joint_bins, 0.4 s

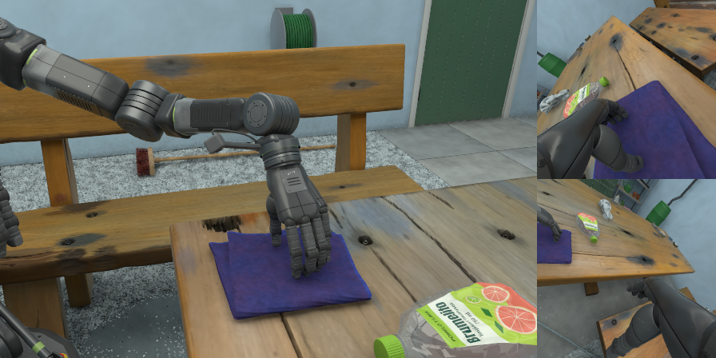R joints 108 37 -76 104 -114 91 -116, 558 -126 974, 0 0 -100, 100 0 0, 96, tips 15 -12 123, 21 106 124, 4 106 125, -13 107 122, -28 104 102. L joints 75 22 -35 47 60 -70 -31, 721 233 778, 0 0 -100, -79 61 0, 74, tips 15 -3 125, 21 -91 125, 4 -91 125, -12 -92 122, -28 -93 108. Torso joints 173. Camera 1006 -324 1209, -45 78 -43, 87 50 0

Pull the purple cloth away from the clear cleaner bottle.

128 128 128 127 128 128 128 255 128 128 128 128 128 128 128 128 128 128 128 128 128 128 128 126 127 128 126 128 131 126 197 128 128 128 128 128 128 128 128 128 128 128 128 128 128 128 128
